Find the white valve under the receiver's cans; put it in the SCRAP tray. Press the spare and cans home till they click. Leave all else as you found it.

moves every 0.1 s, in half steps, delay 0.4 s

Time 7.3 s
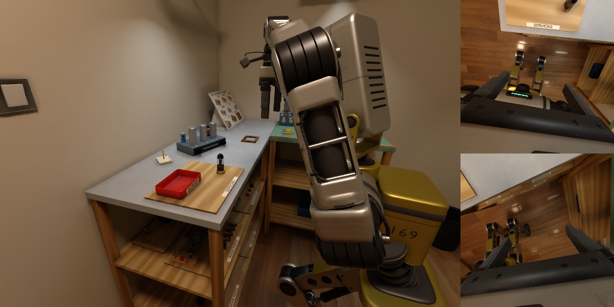C522 R570552492500600500546500589110e631530472 L531534403500600500546500589110e528502335

hold
B500500502
B500500506
B500500511
B501500517
B501500523
B501500529
R498500499 B501500534
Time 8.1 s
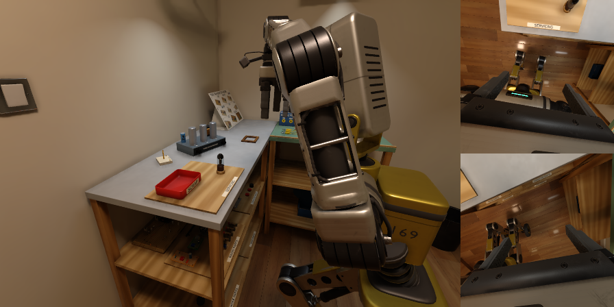C522 R568552492500600500544500590110e629530473 L530534402500600500544500590110e528502334

B501500539
L499500499 B501500544
B501500549
B502500553
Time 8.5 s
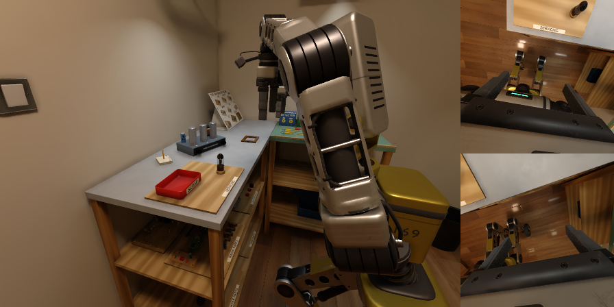C522 R556552490500600500536500593110e619530476 L527534397500600500537500593110e531502329

B502500558
B502500562
B502500565
R499500498 B502500569
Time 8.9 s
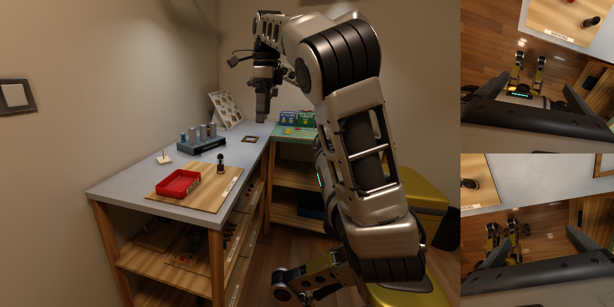C522 R537552484501600500522500598110e601530480 L521534388500600500522500597110e536502321

R497500499 B502501572
B502501575
B502500577
B502500580
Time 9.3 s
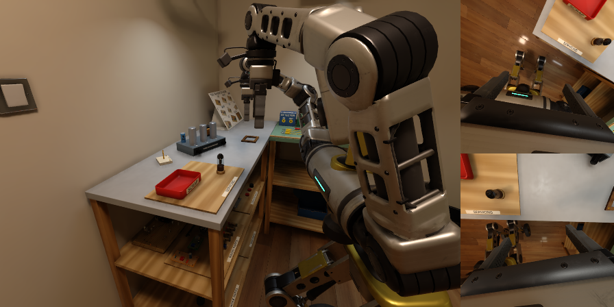C522 R512552471501600500502500600110e576530480 L517534375500600500502500600110e544502312

B502500581
B502500582
B502500583
B503500584
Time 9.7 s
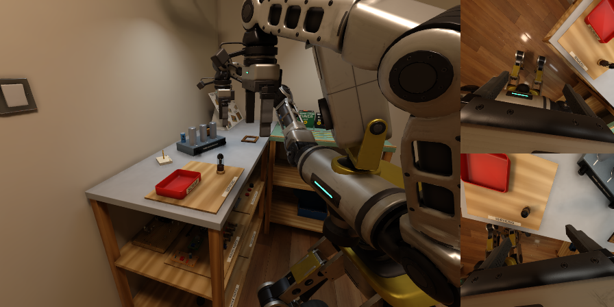C522 R488552451501600500478500598110e547530474 L515534358500600500479500598110e556502303

B503500584
B502500584
B502500583
B502500582
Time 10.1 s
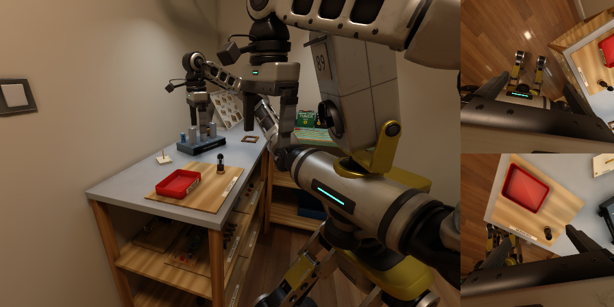C522 R467552423501600500454500589110e519530461 L517534340500600500454500589110e571502298

B503501580
B503501579
B502500577
B502500574
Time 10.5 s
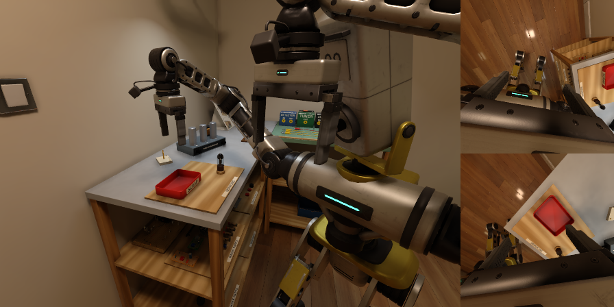C522 R455552390501600500433500574110e495530440 L524534323500600500433500574110e587502296

B502500571
B502500568
B502500564
B502500560
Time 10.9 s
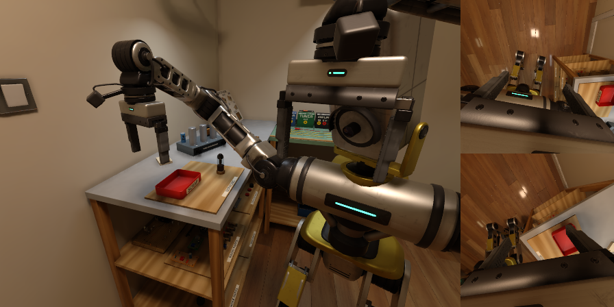C522 R451552358501600501417500556110e478530416 L534534309500600500417500556110e602502298

B501500556
B501500552
R500500503 B501500547
B501500542
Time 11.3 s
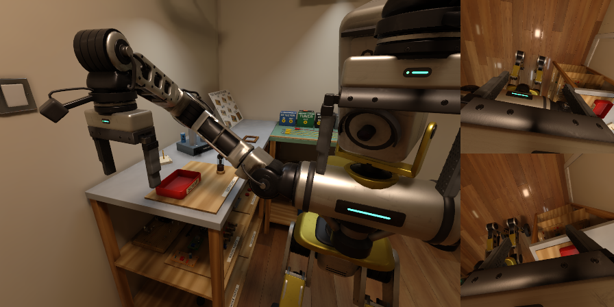C522 R453552331500600501408500538110e468530393 L545534300500600500408500539110e614502303

B501500537
B501500532
B501500527
B501500521
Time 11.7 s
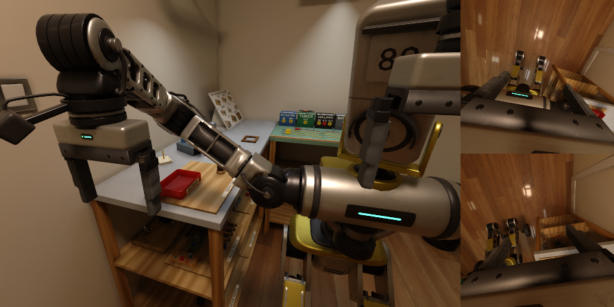C522 R459552312500600501403500524110e464530376 L554534295500600500403500524110e622502308

R498500501 B501500515
L498500501 B500500509
R500500503
B495500496
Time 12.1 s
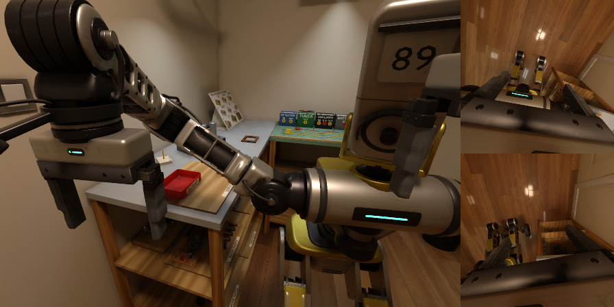C522 R463552301500600501401500516110e463530365 L560534292500600500401500516110e626502311

R500500500 B486500487
B476501477
B466501468
R500498503 B456501459
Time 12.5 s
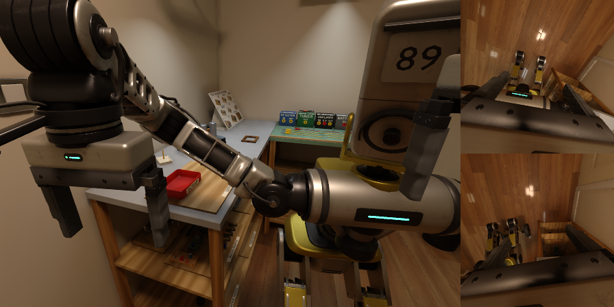C522 R464552301500600501401500514110e463530365 L561534293500600500401500515110e626502312

B448502452
B443503446
L500500500 B439504442
R501500501 B436504439
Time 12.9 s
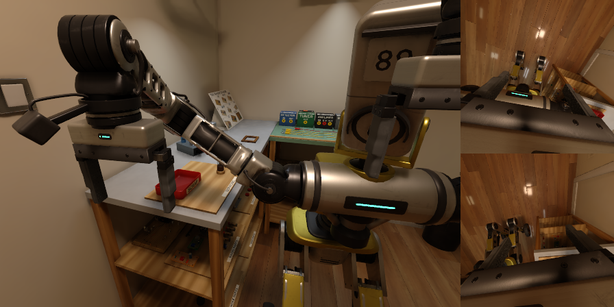C522 R462552326500600501403500524110e467530390 L557534309500600501403500524110e624502322

R500500503 B434504438
B435503439
B438503441
L500500500 B442503445
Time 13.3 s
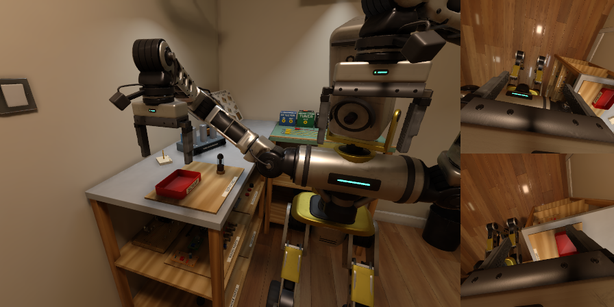C522 R464552374501600500409500540110e480530436 L555534340500600500409500541110e623502341

B447503450
B455502457
B463502465
R500500496 B472501473
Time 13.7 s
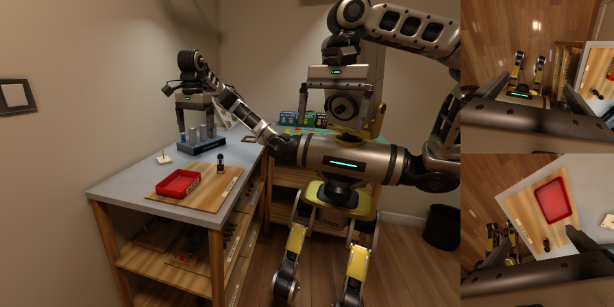C522 R475552423501600500417500556110e503531481 L558534373500600500418500557110e626502361

R500500496 B482500483
L500500496 B493500493
hold
hold
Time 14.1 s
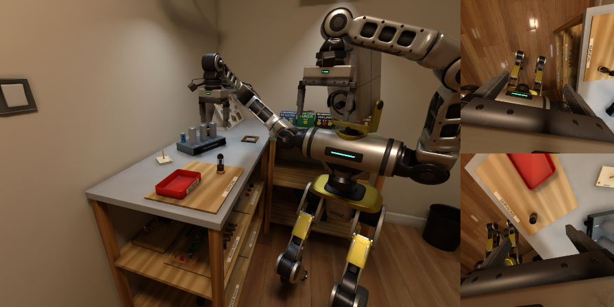C522 R487552451500600500424500565110e521531506 L564534392500600500425500566110e629502373

hold
hold
hold
E500499
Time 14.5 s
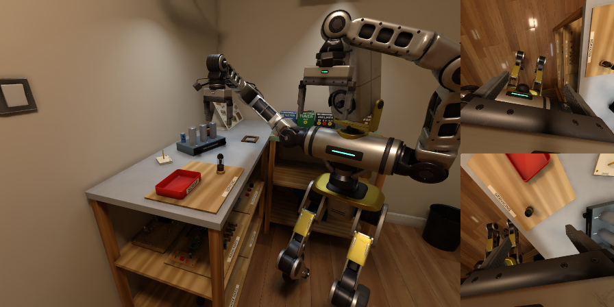C522 R488552454500600500425500566110e523530508 L564534394500600500425500567110e630502374

E500488
E500466
E500436
E492414
E444435
E395464
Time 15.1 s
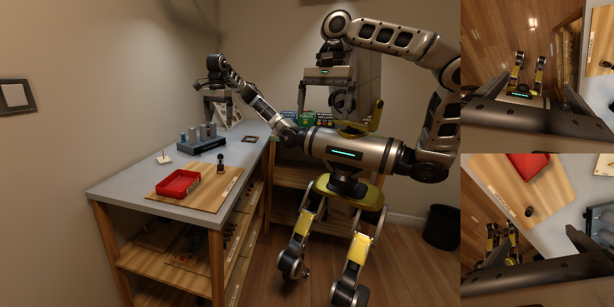C522 R488552454501600500425500566110e523530508 L564534394500600500425500567110e630502374

E358488
E353505
E400554
E448593
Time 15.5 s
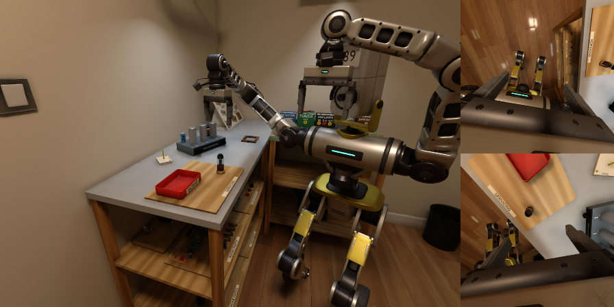C522 R488552454500600500425500566110e523530508 L564534394500600500425500567110e630502374

E482608
E495595
E499567
hold
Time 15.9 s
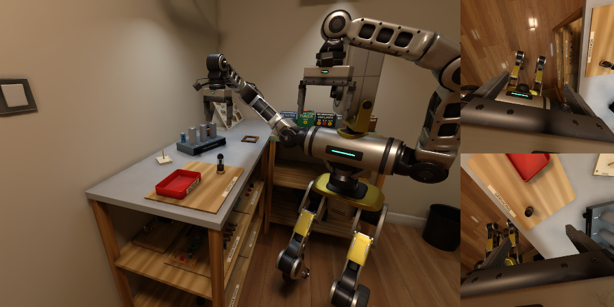C522 R488552454500600500425500566110e523530508 L564534394500600500425500567110e630502374

hold
hold
hold
hold
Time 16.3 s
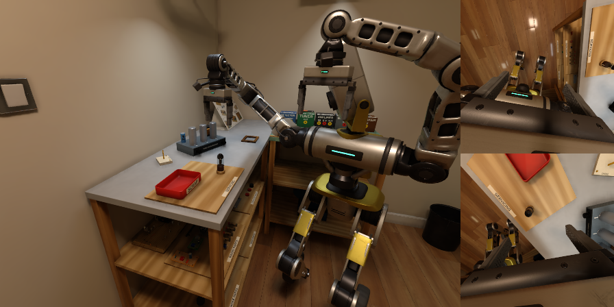C522 R488552454500600500425500566110e523530508 L564534394500600500425500567110e630502374

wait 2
R498504518500510500460e508502512
R495506535500520500460e518504523
R493510553500528500460e525508530
R492512562500534500477e529510535
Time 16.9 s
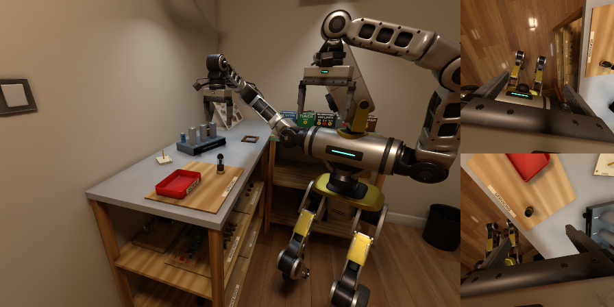C522 R488552454500600500425500566110e523530508 L564534394500600500425500567110e630502374

R491512566500536500500e529512535
R492512568500536500500e532508531
R492512568502536499500e541496526
R492512568502536499500e549484519
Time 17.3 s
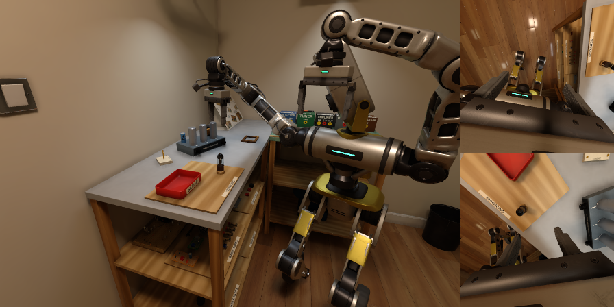C522 R487554465501600500440500580054e528532514 L564534394500600500425500567110e630502374

R491510566501536502500e548482516
R489510567501536502500e537494515
R492512568500536500500
R492514568500536500500
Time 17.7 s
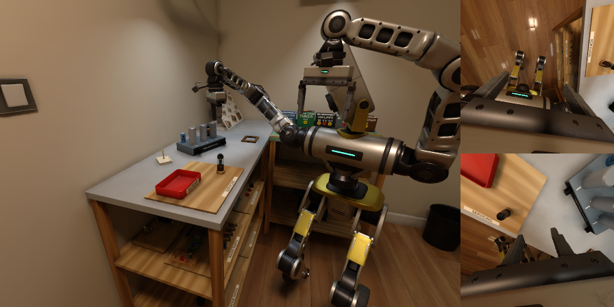C522 R485557480501600500465500594054e536532520 L564534394500600500425500567110e630502374

R491512566502536499500
R489510567502536499500
R491512566501536502500
R492512568501536502500
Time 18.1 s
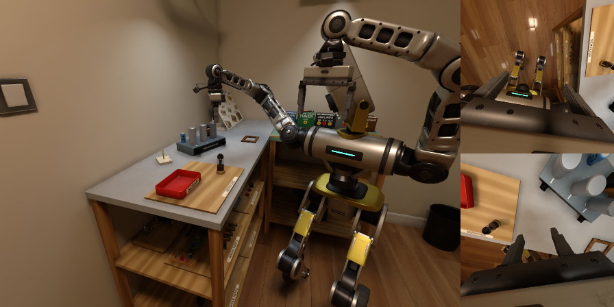C522 R483560495500600499492501600054e543532524 L564534394500600500426500567110e630502374

R492512568502536499500
R491512566502536499500
R491512566500536500500
R492512568500536500500
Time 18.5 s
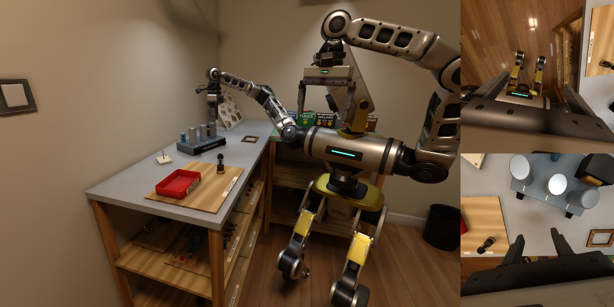C522 R481562510500600499520501598054e546534526 L564534394500600500426500567110e630502374

R489512567500536500500
R490512563501534502500
R493510553503528501500
R496506537502520499500
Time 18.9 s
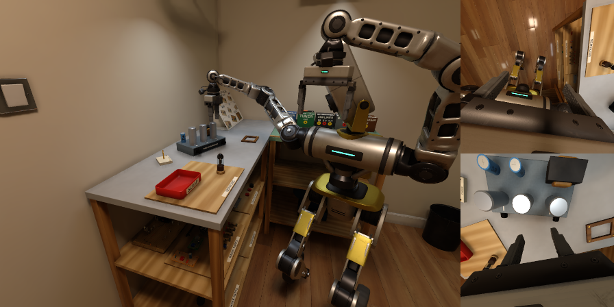C522 R479565525500600500546500589054e547535527 L564534394500600500425500567110e630502374

R498504518500512500500
hold
hold
R500498500
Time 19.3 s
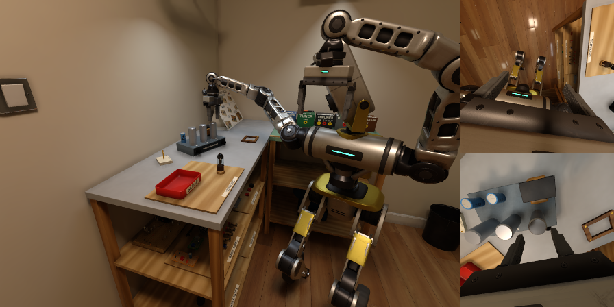C522 R477567537500600500564500577054e545536527 L564534394500600500425500567110e630502374

hold
hold
hold
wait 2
R497500499
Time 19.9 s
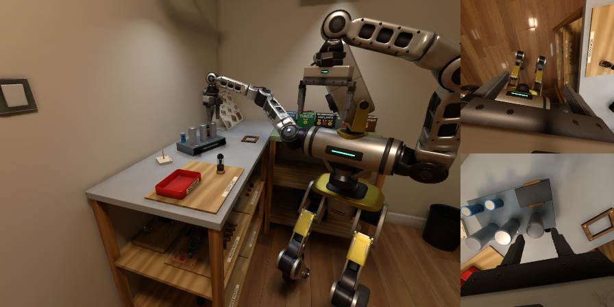C522 R477567537500600500566500575054e545536527 L564534394500600500425500567110e630502374

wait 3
R497520499
R493540498
R494554500
R498562501
R500570500
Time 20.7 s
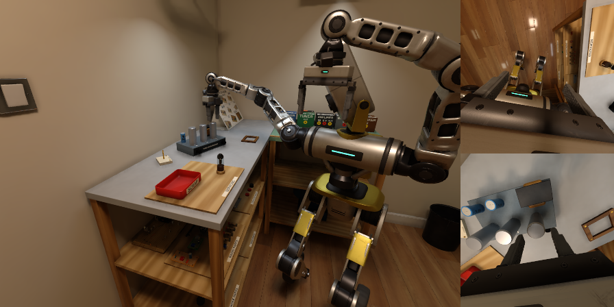C522 R477568537500600500566500575054e545537527 L564534394500600500426500567110e630502374

R500572500
R500558500
R500540500
R499520498
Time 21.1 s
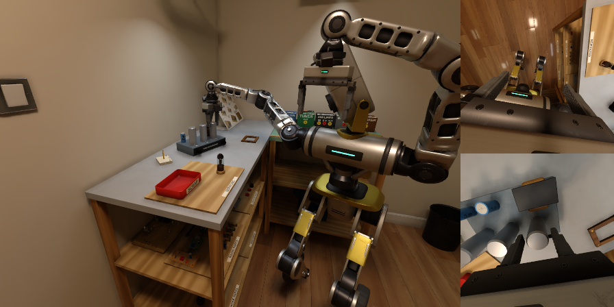C522 R476580537500600500566500575054e547542531 L564534394500600500426500567110e630502374

hold
R500500500
hold
R500500500500500500460
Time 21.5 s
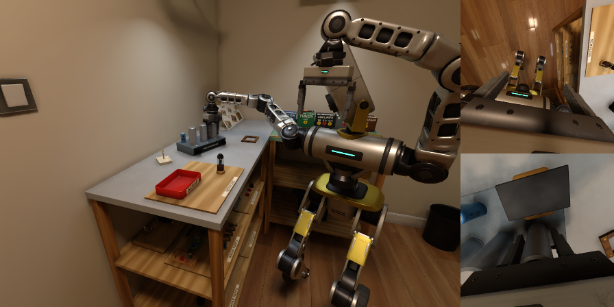C522 R476592537500600500566500575054e548545532 L564534394500600500425500567110e630502374

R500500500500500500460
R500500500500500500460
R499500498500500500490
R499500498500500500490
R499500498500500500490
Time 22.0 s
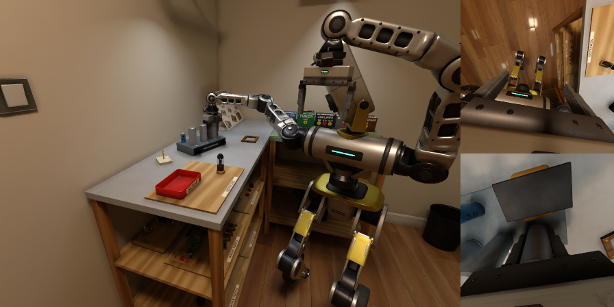C522 R476592537500600500566500575040e548545532 L564534394500600500425500567110e630502374

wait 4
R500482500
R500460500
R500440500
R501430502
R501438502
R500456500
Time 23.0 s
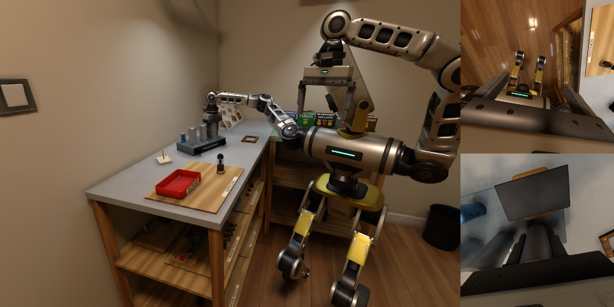C522 R476588537500600500566500575040e547543532 L564534394500600500425500567110e630502374

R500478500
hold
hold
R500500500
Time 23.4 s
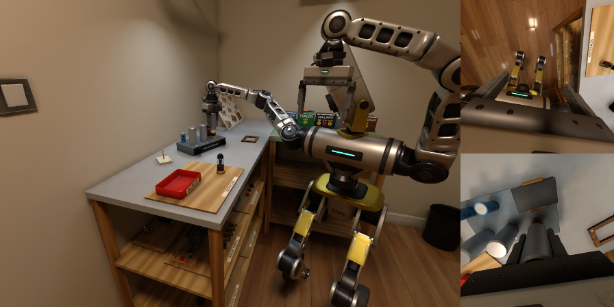C522 R476575537500600500566500575040e545539529 L564534394500600500425500567110e630502374

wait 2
R500474500
R505450496
R523450480
R543464464
R560482448
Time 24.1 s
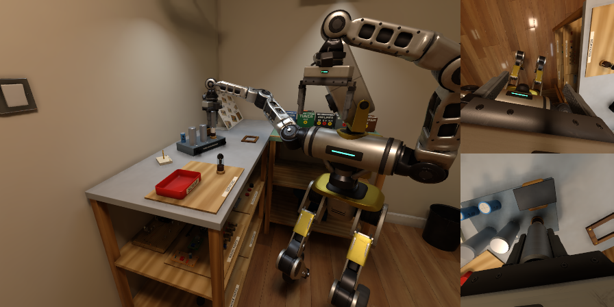C522 R476573537500600500566500575040e545538528 L564534394500600500425500567110e630502374

R572504438
R569534441e574508519
R557562451
R536588469
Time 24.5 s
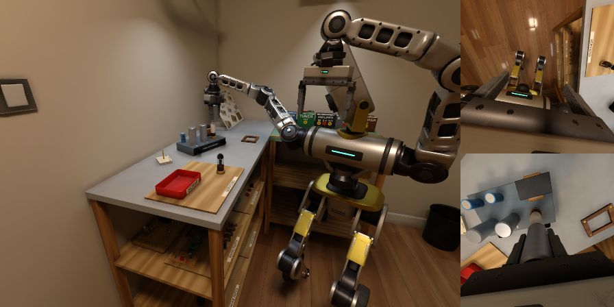C522 R483564532500600501566500575040e552534528 L564534394500600500425500567110e630502374

R516602484
R504606494e508552523
R500602500e500560523
R498584501
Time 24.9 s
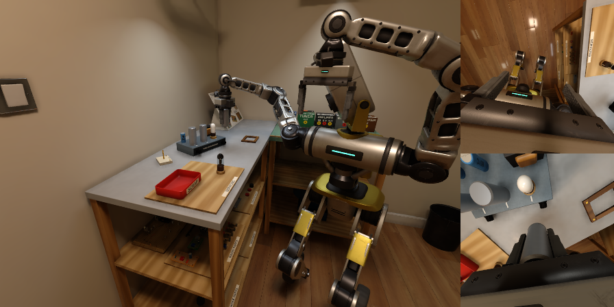C522 R496573520500600501566500575040e566538533 L564534394500600500425500567110e630502374

R500560500
R502540499
R500524500
R500514500
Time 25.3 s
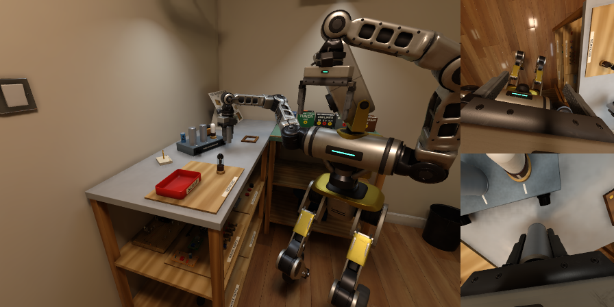C522 R497596519500600500566500575040e567549537 L564534394500600500425500567110e630502374

hold
hold
R500508500500498500514
R500500500
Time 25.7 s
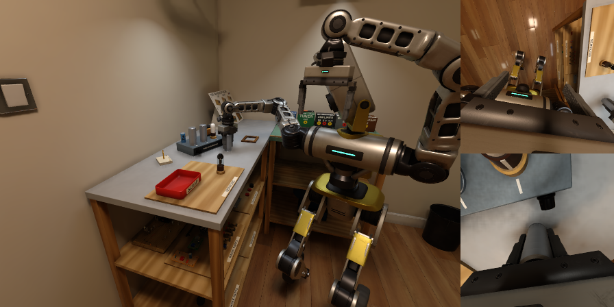C522 R497602519500600500566500575040e567550537 L565534394500600500426499567110e630502374

R498476501
R498444501
R495422504
R487412513
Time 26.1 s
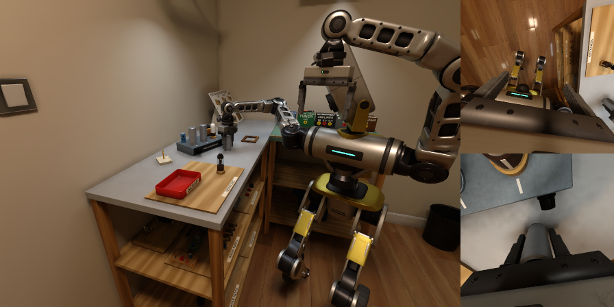C522 R497603519501600500565499576054e567550537 L564534394500600500425500567110e630502374

R466424531
R444448547
R430478560
R428498562
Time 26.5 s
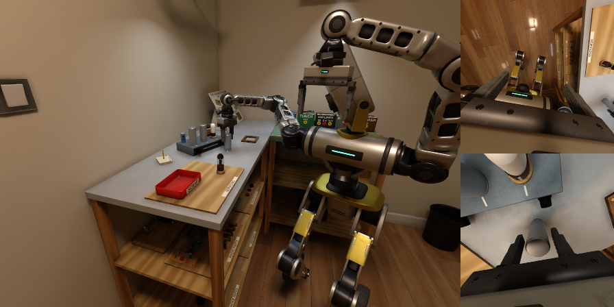C522 R496587520500600500566500576054e565545536 L564534394500600500425500567110e630502374

R440506552
R456506538
R477502520
R492500507
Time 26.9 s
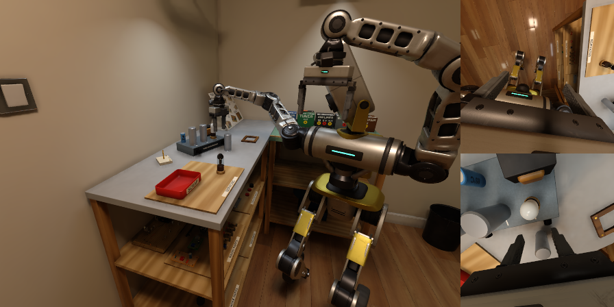C522 R482580532501600500565500576054e552543533 L564534394500600500425500567110e630502374

hold
hold
hold
hold
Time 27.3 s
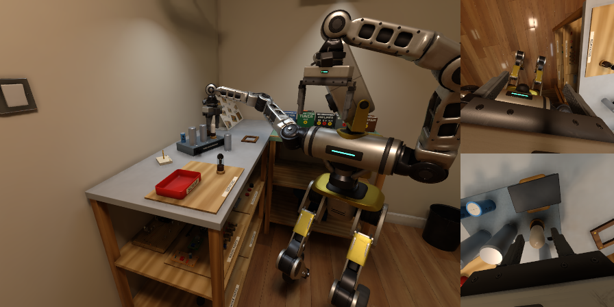C522 R476581537500600500565500576054e546544531 L564534394500600500425500567110e630502374

R500500500500502500460
R500502500500500500460
R500502500500500500463
hold
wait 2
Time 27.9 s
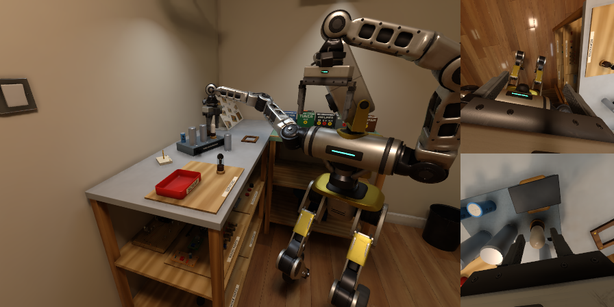C522 R476581537500600500566500575026e546544531 L564534394500600500425500567110e630502374

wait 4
R500486500
R500468500e498474488
R500450500e494466481
R500442500
R500450500
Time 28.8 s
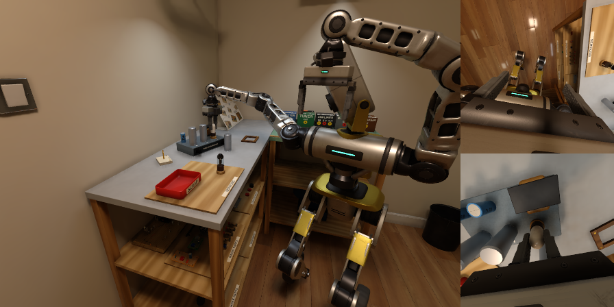C522 R476580537500600500566500575026e546543531 L564534394500600500425500567110e630502374

R500462500e492476484
R500478500e496482489
Re499494496
hold
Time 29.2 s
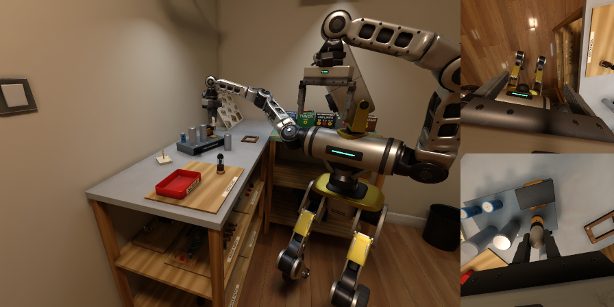C522 R476569537500600500566500575026e544537527 L564534394500600500425500567110e630502374

hold
R499474498
R499448490
R495440466501498502500
R490446444500494506500
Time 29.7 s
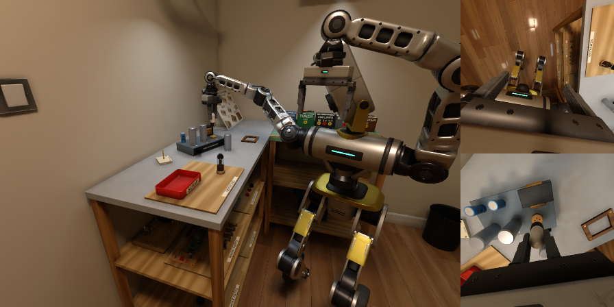C522 R476566537500600500566500575026e543535526 L564534394500600500425500567110e630502374

R487468437503486516500
R484490436506478523500
R482502422505476526500
R480508405504478524500
